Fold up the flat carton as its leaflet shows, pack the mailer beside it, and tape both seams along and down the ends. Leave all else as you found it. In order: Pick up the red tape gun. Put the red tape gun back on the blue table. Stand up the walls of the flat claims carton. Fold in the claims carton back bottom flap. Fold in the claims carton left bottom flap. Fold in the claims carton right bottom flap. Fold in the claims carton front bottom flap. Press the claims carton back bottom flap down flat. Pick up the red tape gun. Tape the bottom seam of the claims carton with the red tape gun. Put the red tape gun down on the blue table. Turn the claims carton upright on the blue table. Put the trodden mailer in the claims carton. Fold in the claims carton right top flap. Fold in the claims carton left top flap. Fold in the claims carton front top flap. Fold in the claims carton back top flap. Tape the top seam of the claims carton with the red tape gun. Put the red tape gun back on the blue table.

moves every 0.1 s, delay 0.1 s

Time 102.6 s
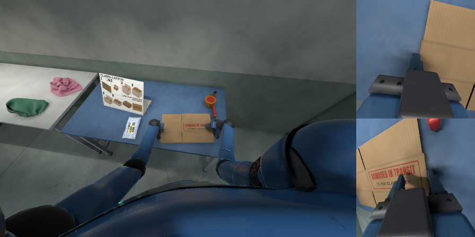C556 R567718372470586542594534499062e559650274 L462721372500591542600500500000e452641273 E488556

hold
hold
R502500495500496501500 L508499482500496500500
R506500491500492501500 L514499464500493500500
R507499489500491502500 L516499456501492499500
R506499489500491502500 L515499460501492498500
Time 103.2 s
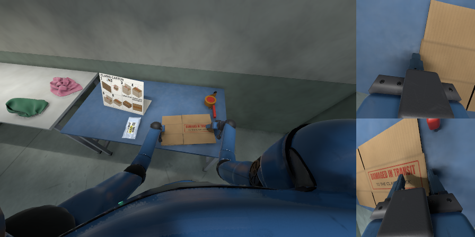C556 R570718370468586540594533505062e560649273 L464721364496591542600502506000e453645264 E488556

R503500493 L511499476500494498500
R499500498500498501500 L505499493500498499500
hold
hold
hold
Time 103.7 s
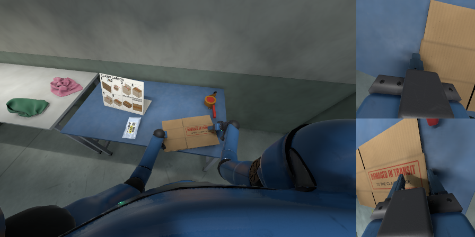C556 R572717368465586538594533513062e561649275 L468721354493591542599501514000e452649254 E488556

R497499499
R496494499
R494489499
R492487498
R491485498
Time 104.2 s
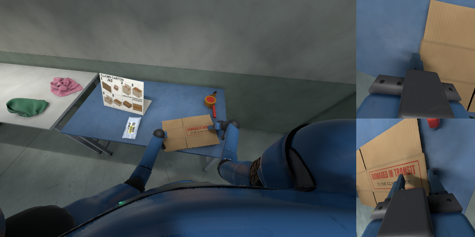C556 R571715368465586538594533513062e561650274 L467721353493591541599501514000e452649254 E488556

R491484498
R490483498
R488483497
R487482497
R485481497499499503506 L506498502501501495500
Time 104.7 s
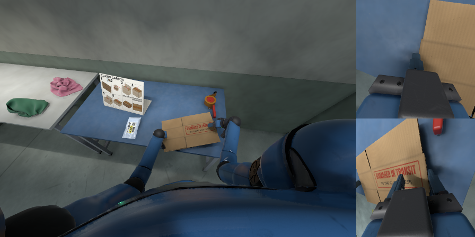C556 R570705368466586538594531512064e559650271 L467721353492591541599502514000e452649254 E488556

R482480497 L507498502502501492500
R478480496 L507497502502500489500
R474480495 L508497502502501485500
R470480494 L509496503503501483500
R473480496 L506496502503501484500
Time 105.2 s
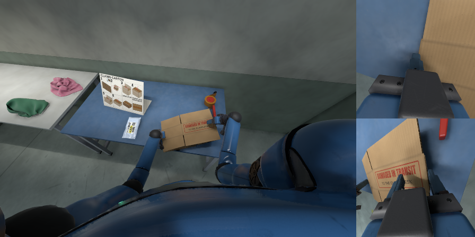C556 R564693367467586538594530513061e557651269 L467721353503590543598489514000e450650252 E488556

R477479497499500502515 L502497500502500485500
R476480496 L501498500502500485500
R474483496 L501498500502500485500
R473485496 L500498500502500485500
R472487496501500501493 L500497500502500486500
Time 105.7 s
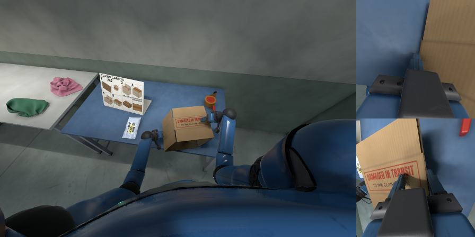C556 R550682365464586537593534512067e555651267 L468720354529584546591462513000e447650249 E488556

R471489496 L501496500502500486500
R472492496 L501495500503500486500
R472494496 L501495500502500486500
R472497496 L501494500502500485500
R472500496 L500493500502500485500
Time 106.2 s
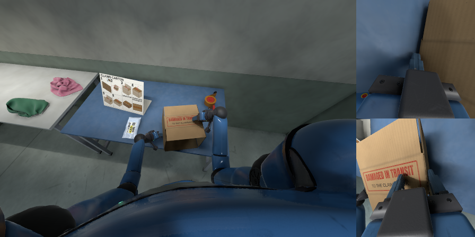C556 R534676363463585538593535512064e552652265 L469718354549571550578438511000e445650249 E488556

R472503496 L498492499502500483500
R473506496 L496489500503500481500
R474509497 L494488499503500481500
R474512497 L492488499503500481500
R478512497 L493491499503500482500
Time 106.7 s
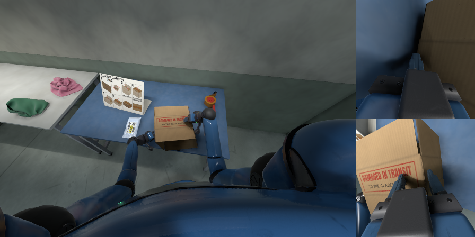C556 R519678361463585538593535512061e550652263 L467713354570549553553416508000e441650253 E488556

R482511498 L493493500502500484500
R485511498 L493495499502501485500
R486510498 L490496498502501487500
R490509498 L477497492501500493500
R493507499 L464498484
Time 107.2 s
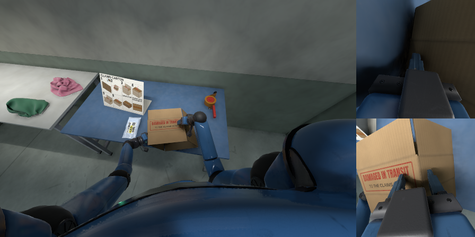C556 R508684359463585538593535512060e549652262 L462710353581523554526403503000e435646263 E488556

R494505499 L462498473
R494505499 L468497463500501500500
R494507499 L481498454499505502500
R495508499 L491498447498509504500
R496508499 L496498445497511504500
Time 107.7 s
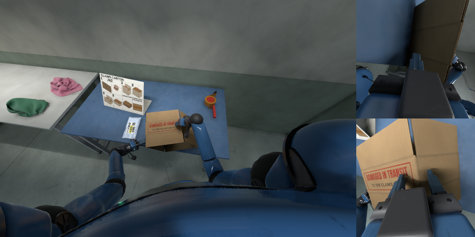C556 R505687359463585538593534513060e549652262 L445709336582523552526403502000e432649251 E488556

R496507499 L499498447497511504500
R496507499 L505499455498510504500
R497506499 L513500462499507503500
L523500472499504501500
L532501482
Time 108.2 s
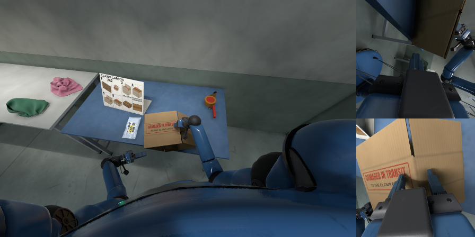C556 R503691359463585538593535513060e549652261 L446708310588531536533406501000e441652236 E488556

L540501492500499499500
L547501500501496498514
L549500503501493497506
L546498504502490496529
L533490506503482493500
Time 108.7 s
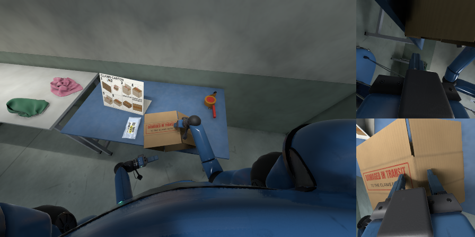C556 R503691359463585538593535513060e549652261 L469708306587529540531405502006e451652221 E488556

L516481507505474489537
L499474507506470488500
L486471508506468487500
L475471510506469488500
L470474511505473489500
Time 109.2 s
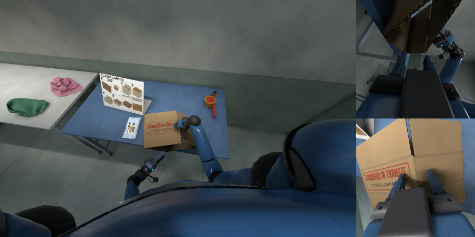C556 R503691359463585538593535513060e549652261 L477699309567512573514401503046e452647199 E488556

L478485507502483493500
L491496503
hold
hold
L503499510
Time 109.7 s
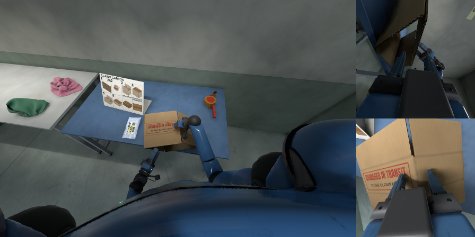C556 R503691359463585538593535513060e549652261 L468690312541501591500400500051e450645193 E488556

L506499519
L506500522501499499500
L506500521
L507500521
L507500521
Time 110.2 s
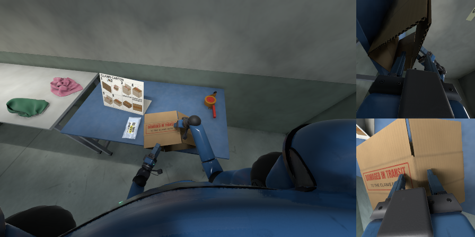C556 R503691359463585538593535513060e549652261 L470690321540499592500400499051e446648200 E488556

L507499521
L506500519
L503500511
L501500504
hold
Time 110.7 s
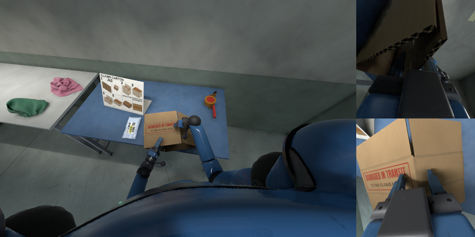C556 R503691359463585538593535513060e549652261 L474689331540499592500400499051e444650208 E488556

L500500500500500500460
L499500500500500500460
L499500500500500500460
L500500501500500500460
hold
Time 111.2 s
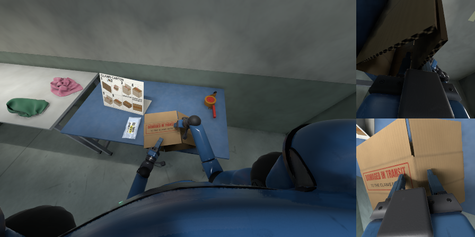C556 R503691359463585538593535513060e549652261 L474690331540499592500400499020e444650208 E488556

L500500500
hold
hold
hold
hold
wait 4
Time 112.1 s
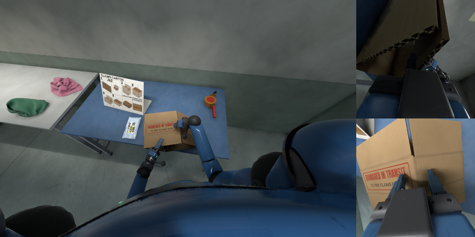C556 R503691359463585538593535513060e549652261 L474690331540500592500400500007e444650208 E488556

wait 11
R500502500
R500492500
R502480500500498499487
R512477499503491495500
R524481498506483491466
R534487497508476488500
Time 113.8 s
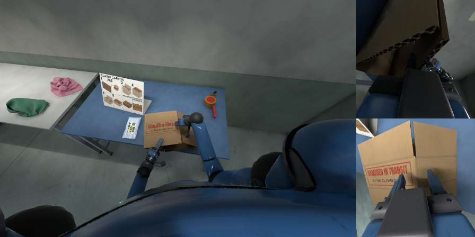C556 R505684358464586537593531519060e549652262 L474689331540499591500400499007e445650208 E488556

R542491496510471486460
R547495496511469484473
R550497496511468484478
R552497496511468484500
R553497495511468484500
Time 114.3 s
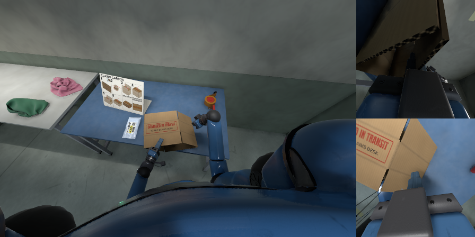C556 R531679356468588535568496573000e551652260 L474689331540499592500400499007e444650208 E488556

R555498495511469483500
R556498496510471484500
R549498496508476487500
R538497497506483491500
R521498499503492495500
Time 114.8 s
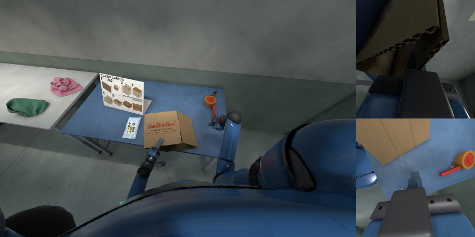C556 R560678353473589536517468593000e554652260 L474690331540499592500400499007e444650208 E488556

R506499500501498498500
hold
R499500500
hold
R500496500e500495500 L500495500e500495500
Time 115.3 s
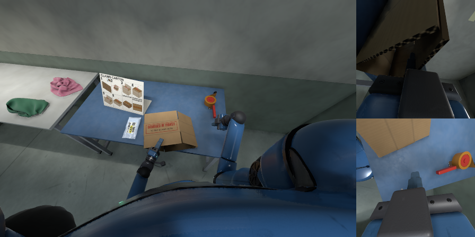C556 R563677353474589536512466593000e555652261 L474690331540499592500400499007e445650208 E488556

R500488500e500488500 L500488500e500488500
R500480500e500482501 L500481500e500482499
R500475500e501480502 L499475500e500479497
R500475500e501480502 L499474500e500479497
R500479500e500480500 L500479500e500480499
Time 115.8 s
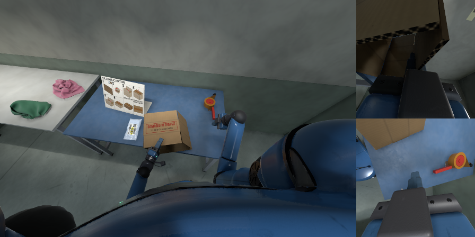C556 R563676353474590536512466593000e555653261 L474688331540499592500400499007e445651208 E488556

R500481500e500480500 L500480500e500480500
R500481500e500480500 L500479500e500480500
R500481500e500480500 L500481500e500480501
R500486499e499480498 L500486500e500481503
R500494499e499488498 L500493500e500488503
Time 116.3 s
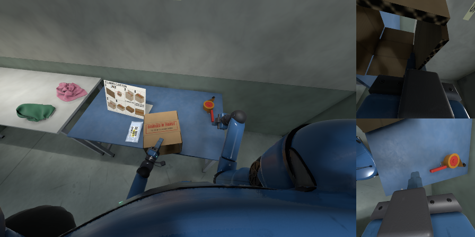C556 R563676353474590536512466593000e555653261 L474689331540500592500400500007e444651207 E488556

hold
L500499500
hold
R500499500
L499498500501500501500
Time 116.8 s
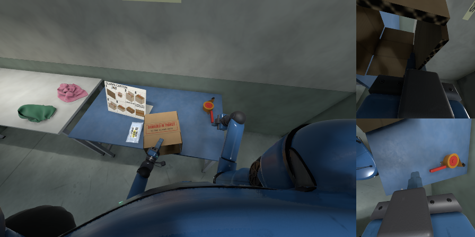C556 R563678353474590536512466593000e555652260 L474690331540500592500400500007e445650208 E488556

L498491499504503507500
L496483498507505514500
L495481497509507519500
L495481497511508523500
L496484497512508525500
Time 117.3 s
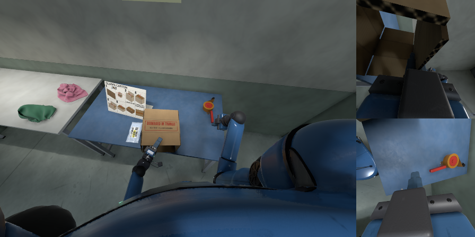C556 R563677353474590536512466593000e555652261 L472683330548501588523403488007e447650206 E488556

L497486497512508525500
L497489497512507525500
L497491497512507525500
L498492497511507524500
L498493497511508524500
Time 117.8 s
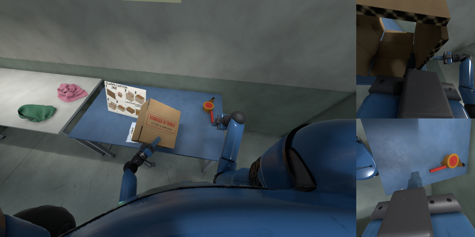C556 R563677353474590536512466593000e555652261 L470677328559509580561430463007e451649206 E488556

L498495496512508525500
L499496497512508525500
L499496497512508524500
L498496497512509524500
L498497497511509525500
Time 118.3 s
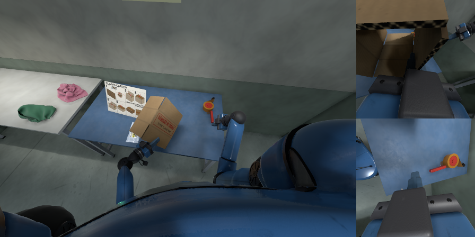C556 R563677353474590536512466593000e555652261 L470675327564521574576471443007e452650207 E488556

L499498497511509524500
L499498496512510524500
L499498496512511524500
L499499497511511524500
L498499497511511524500
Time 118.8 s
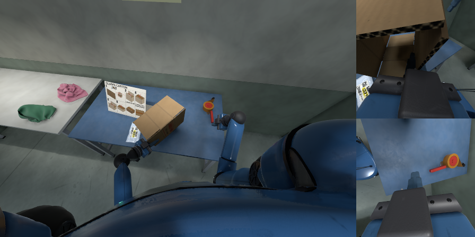C556 R563677353474590536512466593000e555652261 L469674324563539567563525426007e452650208 E488556

L498499497511511523500
L499499497511511523500
L499499497511512523500
L498498497511512523500
L498498498511511523500
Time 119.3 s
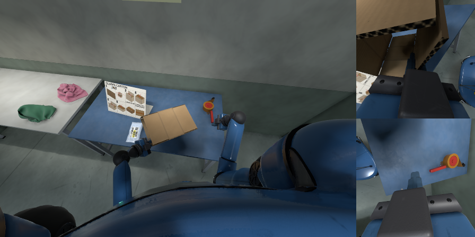C556 R563677353474590536512466593000e555652261 L468674323556554563525562425007e451650208 E488556

L498499498511512523500
L498498498511512523500
L498498498511512523500
L498498498511512523500
L498497498511511523500
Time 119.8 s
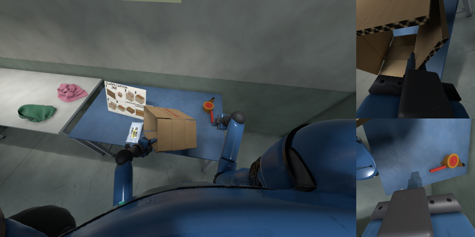C556 R563677353474590536512466593000e555652261 L466674322543564563476576440007e449650206 E488556

L498497498510511523500
L498496499510511523500
L498495499511511523500
L498494499511511523500
L498494499511511524500
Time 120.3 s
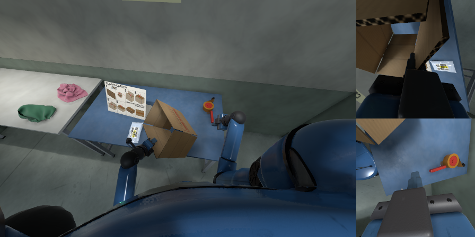C556 R563677353474590536512466593000e555652261 L465672321526567569431563464007e445649203 E488556

L498493499511510524500
L498492500511509523500
L498491500511509524500
L498489500511509524500
L498487500511508524500
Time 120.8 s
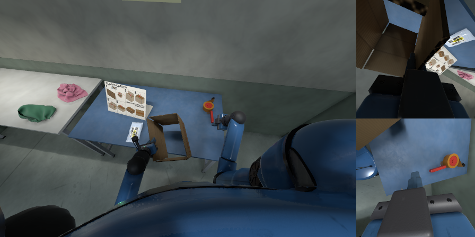C556 R563677353474590536512466593000e555652261 L464668321509560579404527490007e439647199 E488556

L498485500511506525500
L498482501511505524500
L498480501510503521500
L498481501508502516500
L499488501504501509500
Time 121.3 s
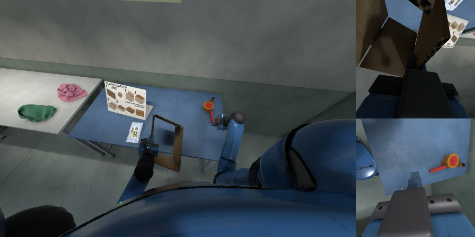C556 R563677353474590536512466593000e555652261 L462659321494545589401486501007e431646199 E488556

hold
L500499500
hold
hold
B502500500
B507500500
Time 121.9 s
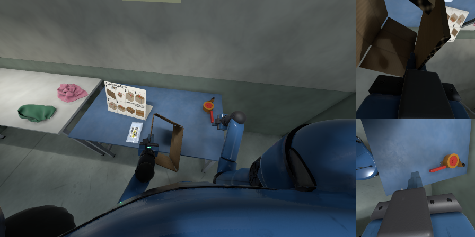C556 R563677353474590536512466593000e555652261 L462656322491542590403478501007e430646199 E488556

B513500500
L499501502500500500500 B519500500
L499501503 B524500500
B528500500
L500500502 B531500499
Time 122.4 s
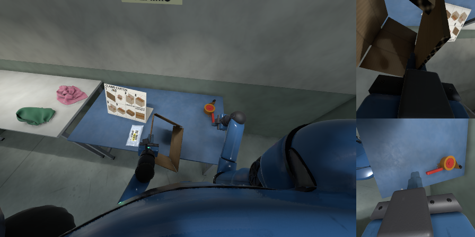C556 R563677353474589536512466593000e555652259 L462656322491542590403477501007e430646198 E488556

B534500499
B537501500
B539501500
B539500500
B540500500
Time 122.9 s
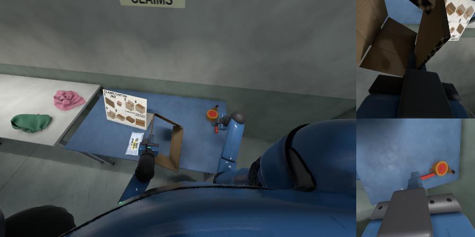C556 R563677353474589536512466593000e555652259 L462656322491542590403477501007e430646198 E488556

B539500500
B538500499
B535500499
B532500500
B528500500
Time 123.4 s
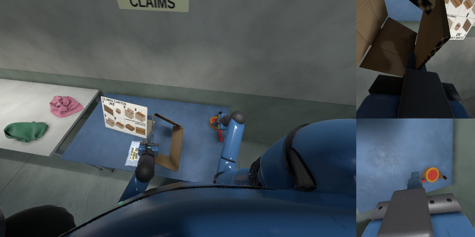C556 R563678353474590536512466593000e555652258 L462656322491542590403477501007e430646197 E488556

B524501500
B520501500
B515500500
B509500500
hold
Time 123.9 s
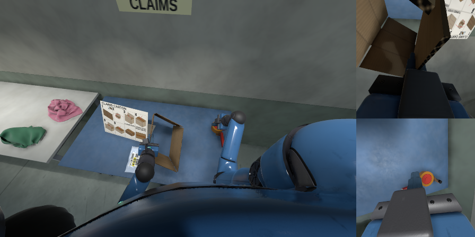C556 R563678353474590536512466593000e555652259 L462657321491542590403477501007e431646198 E488556

hold
hold
hold
hold
hold
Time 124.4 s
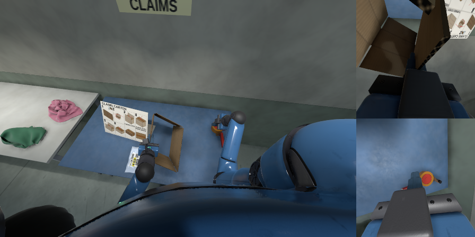C556 R563677354474589536512466593000e555652261 L462656322491542590403477501007e430646200 E488556

L502513507490499496500
L506526511480497492500
L508531512474497489500
L509531512470497488500
L508528510474498490500
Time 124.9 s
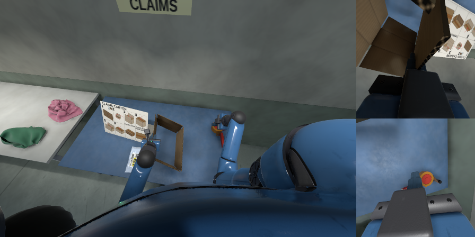C556 R563677353474589536512466593000e555652261 L464668326495570572400491502007e438650210 E488556

L506524507482498492500
L503523503491499496500
L500522500
L500519498
L500514498
